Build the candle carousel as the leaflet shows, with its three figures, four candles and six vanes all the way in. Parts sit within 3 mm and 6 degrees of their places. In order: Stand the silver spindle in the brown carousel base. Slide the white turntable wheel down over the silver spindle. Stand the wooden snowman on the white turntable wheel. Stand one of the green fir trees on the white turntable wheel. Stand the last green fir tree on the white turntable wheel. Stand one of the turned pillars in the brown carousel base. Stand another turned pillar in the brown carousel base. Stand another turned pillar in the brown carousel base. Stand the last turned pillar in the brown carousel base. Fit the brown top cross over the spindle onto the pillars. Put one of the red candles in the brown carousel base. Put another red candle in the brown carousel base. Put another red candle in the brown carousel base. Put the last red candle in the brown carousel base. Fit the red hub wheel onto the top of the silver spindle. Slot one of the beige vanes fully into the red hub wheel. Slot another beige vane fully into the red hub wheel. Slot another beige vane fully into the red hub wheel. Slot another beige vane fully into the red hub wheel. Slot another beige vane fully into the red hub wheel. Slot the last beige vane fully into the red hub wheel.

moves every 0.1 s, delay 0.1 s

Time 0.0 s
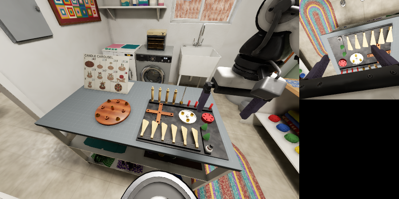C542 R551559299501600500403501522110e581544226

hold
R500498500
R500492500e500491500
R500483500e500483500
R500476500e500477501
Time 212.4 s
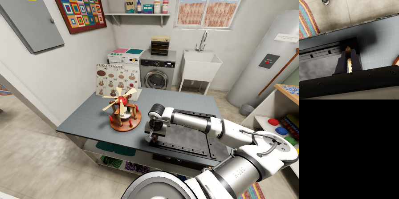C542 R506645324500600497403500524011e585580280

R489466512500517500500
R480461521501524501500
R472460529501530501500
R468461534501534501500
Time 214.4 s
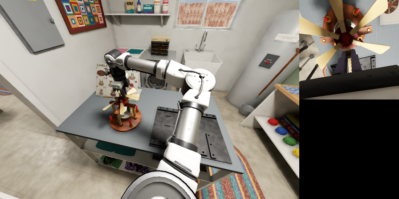C542 R461599369503600508522491597011e538549322

R500503500499500500500
R499504500498500499500
R499505500
R499505500
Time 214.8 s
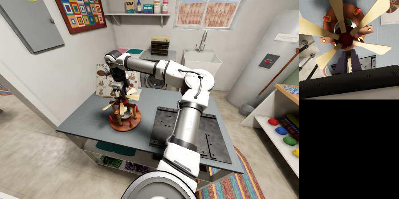C542 R461600369504600506521493597011e538550322

R500505500
R500505500
R500506500
R500506500
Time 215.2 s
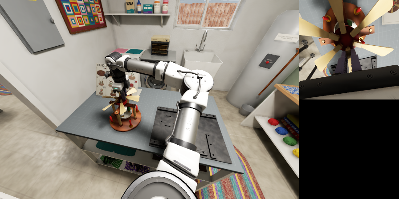C542 R461602369504600506521493597011e538551323

R500505500
R501505500499500500500
R501505500498500501500
R500504501498501502500
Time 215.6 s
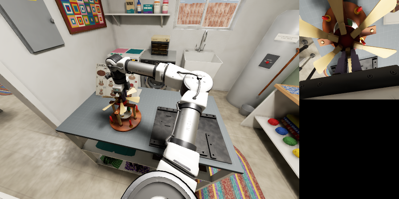C542 R461604369504600505521494597011e538552323

R500503501497501503500
R500503500497501503500
hold
R500501501499500501510
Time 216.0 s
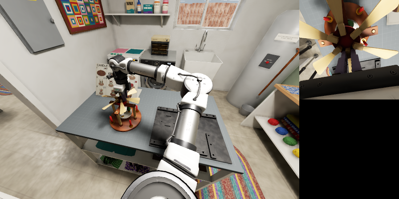C542 R461606369500600502523498597011e539554324

R500501501499500500508
hold
R500500500500500500500
hold
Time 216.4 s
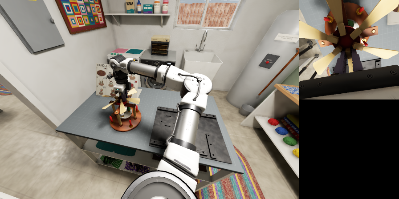C542 R461606370499600501523499597021e539555324

hold
hold
hold
hold
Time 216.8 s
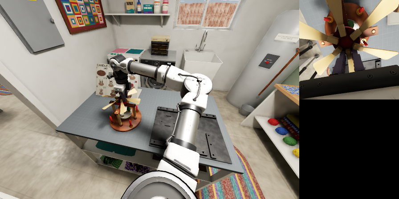C542 R461606370499600501523499597019e539555324

R501489499
R500476498500500500540
R499463492500500500540
R496456485500500500540
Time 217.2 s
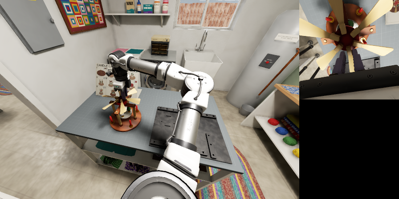C542 R461599369499600501523499597019e539552323

R495455478499500499540
R495460475499500499540
R496471479499500499540
R497481486499500500540
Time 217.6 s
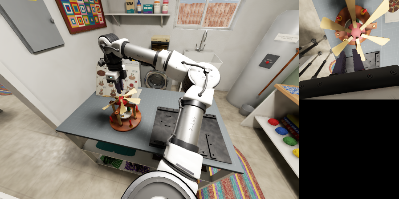C542 R459582360500600501523499597019e537543320

R498491493499500500540
R499498497500500500540
R500500500500500500540
R500500500500500500540
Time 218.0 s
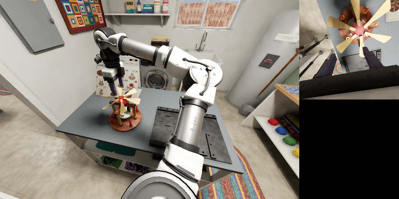C542 R458579357500600500523500597076e537541318

R500500500500500500527
hold
hold
hold
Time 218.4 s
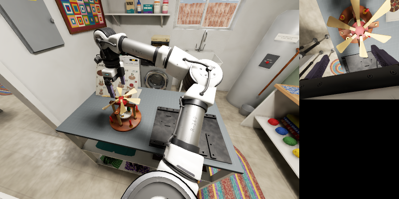C542 R458578357500600500523500597110e537541318

hold
hold
hold
hold
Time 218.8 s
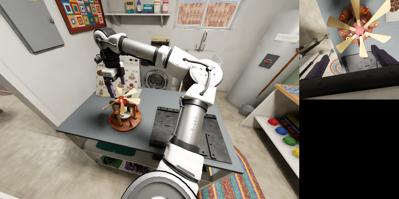C542 R458578357500600500523500597110e537541318

hold
hold
hold
hold
